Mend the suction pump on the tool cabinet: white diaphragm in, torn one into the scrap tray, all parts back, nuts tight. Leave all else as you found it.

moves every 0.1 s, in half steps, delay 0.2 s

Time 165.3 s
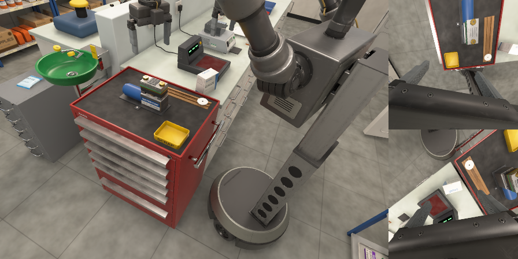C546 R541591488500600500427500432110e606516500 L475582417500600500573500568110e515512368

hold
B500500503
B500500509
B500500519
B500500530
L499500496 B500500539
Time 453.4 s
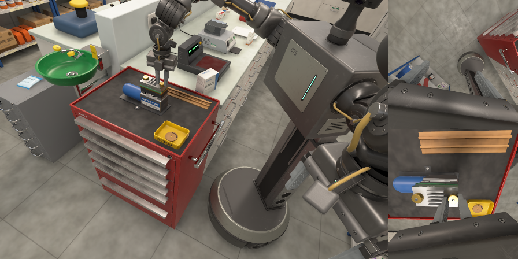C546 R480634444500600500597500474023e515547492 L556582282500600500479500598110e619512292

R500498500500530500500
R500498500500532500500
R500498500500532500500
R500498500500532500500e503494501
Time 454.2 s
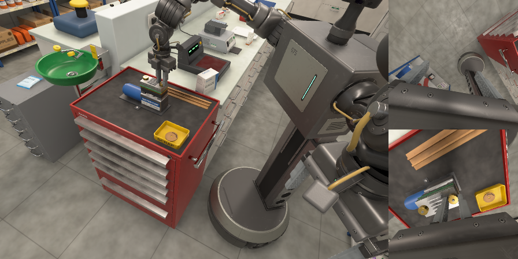C546 R480634444500600500577500436023e515548492 L556582282500600500479500598110e619512292

R500500500500532500500e500500500
R500500500500534500500
R500500500500534500500
R500500500500534500500e503496501
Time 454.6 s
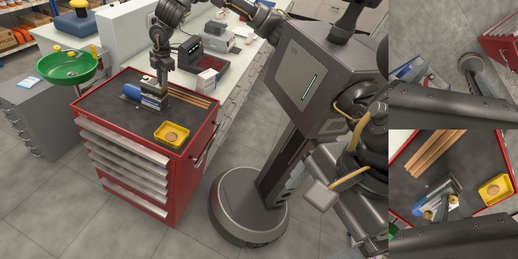C546 R480634444500600500561500421023e515548492 L556582282500600500479500598110e619512292

R500500500500534500500
R500498500500532500500e503492498
R500498500500532500500
R501500502500532500500
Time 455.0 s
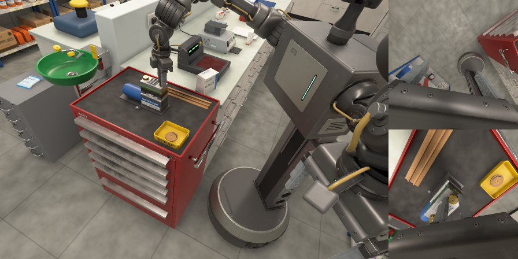C546 R480634444500600500544500410024e515548491 L556582282500600500479500598110e619512292

R501500502500532500500
R500500500500532500500
R498500501500528500500
R498500501500520500500
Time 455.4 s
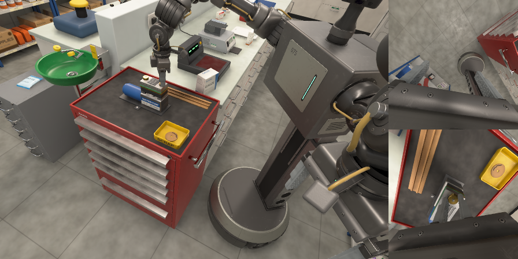C546 R480634444500600500521500402023e515549492 L556582282500600500479500598110e619512292

hold
hold
hold
hold
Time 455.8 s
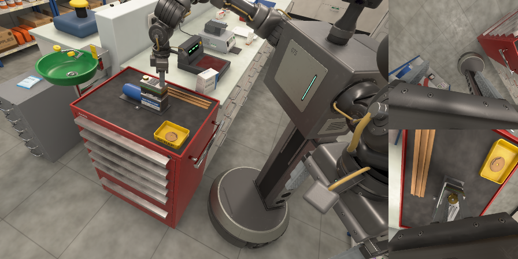C546 R480634444500600500513500401023e515549492 L556582282500600500479500598110e619512292

hold
R499500503
hold
hold
R499500503500502500511
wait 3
R500498500500476500500
R502498499500430500500e507484495
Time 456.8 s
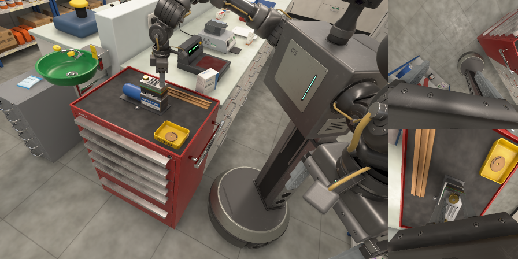C546 R480634444500600500512500401034e515549492 L556582282500600500479500598110e619512292

R502500499500396500500
R500500500500384500500
R500500500500384500500e509476492
R500500500500382500500
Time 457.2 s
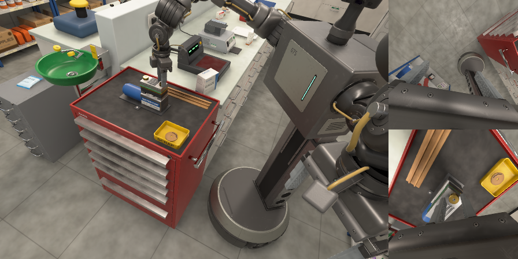C546 R480634444500600500552500415034e516547491 L556582282500600500479500598110e619512292

R500500500500384500500e503492498
R500500500500386500500
R500500500500384500500e499502503
R500498500500384500500
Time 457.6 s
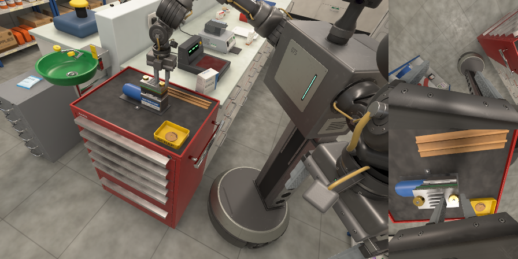C546 R480634444500600500600500492034e517543490 L556582282500600500479500598110e619512292

R500500500500406500500e497508507
R500500500500450500500
hold
hold
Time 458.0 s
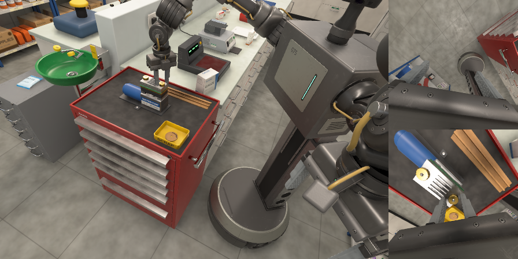C546 R480634444500600500581500559034e516544490 L556582282500600500479500598110e619512292

hold
hold
hold
R502498499
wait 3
R501500502500500500466
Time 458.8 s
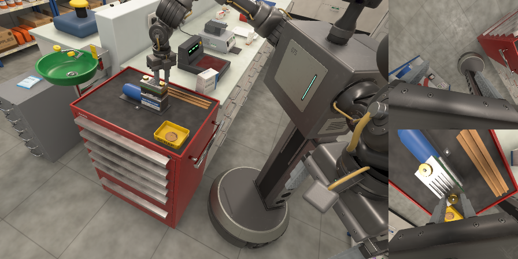C546 R480634444500600500580500560034e517544490 L556582282500600500479500598110e619512292

hold
hold
hold
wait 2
R501500502500508500500
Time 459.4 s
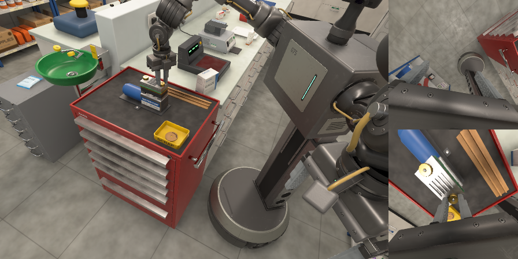C546 R480634444500600500580500560023e517544490 L556582282500600500479500598110e619512292

R501500502500520500500
R501500502500530500500
R501500502500492500500
hold
hold
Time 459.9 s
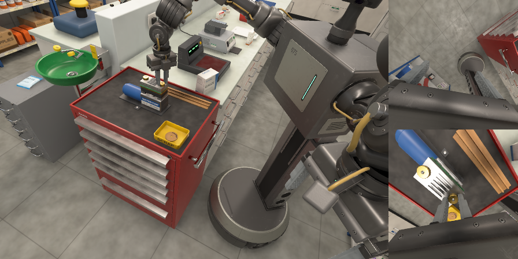C546 R480634444500600500586500552023e516545491 L556582282500600500479500598110e619512292

hold
hold
R502500499500508500500
R502500499500516500500
R502500499500518500500
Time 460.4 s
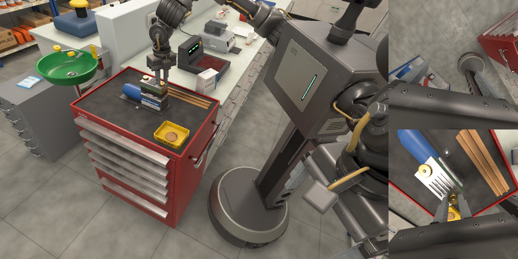C546 R480634444500600500581500559023e516545491 L556582282500600500479500598110e619512292

R502500499500516500500
hold
R501500502500506500500
hold
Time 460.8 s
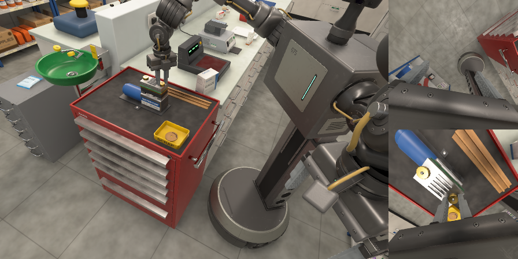C546 R480634444500600500586500552023e516545490 L556582282500600500479500598110e619512292

hold
R501500502500502500510
hold
hold
hold
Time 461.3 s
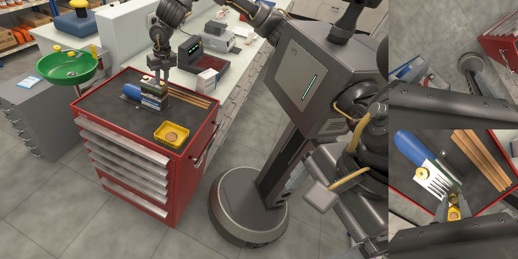C546 R480634444500600500587500550030e516545491 L556582282500600500479500598110e619512292

R502488499
R501470497
R508446497500502500536
R522424497
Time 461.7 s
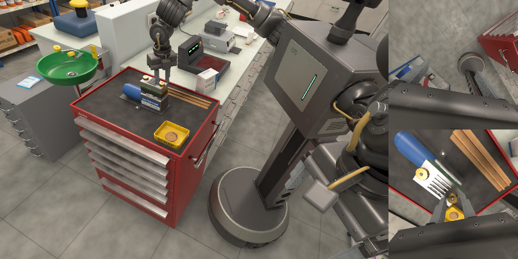C546 R480631444500600500587500549033e517544491 L556582282500600500479500598110e619512292

R541418496e530444508
R553428492e534444510
R556446493e536448509
R550464495e530458508
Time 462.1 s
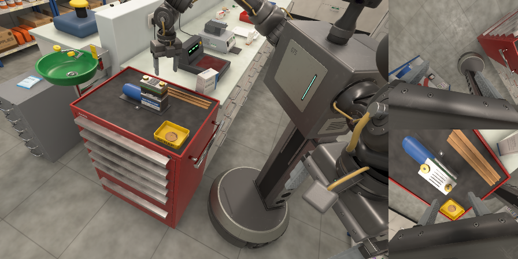C546 R485617443500600500587500549069e521536492 L556582282500600500479500598110e619512292

R541480496
R531494496
R519502496
R509502499
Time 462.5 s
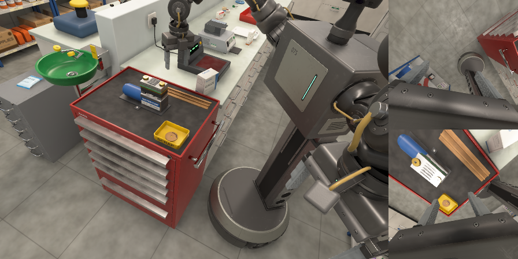C546 R496611441499600500587500549069e527528494 L557582282500600500479500598110e619512292

hold
hold
hold
hold
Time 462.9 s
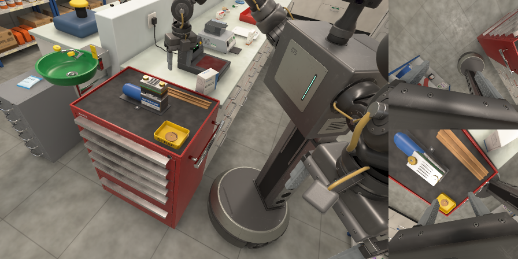C546 R497611441500600500587500549069e527528495 L556582282500600500479500598110e619512292

hold
hold
hold
hold
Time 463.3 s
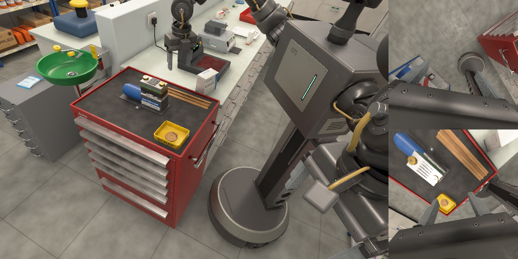C546 R497611441500600500587500549069e527528495 L556582282500600500479500598110e619512292

hold
hold
hold
hold
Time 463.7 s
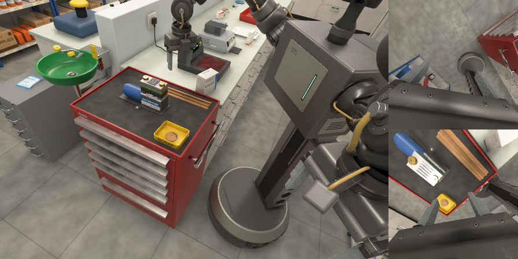C546 R497611441500600500587500549069e527528495 L556582282500600500479500598110e619512292

done
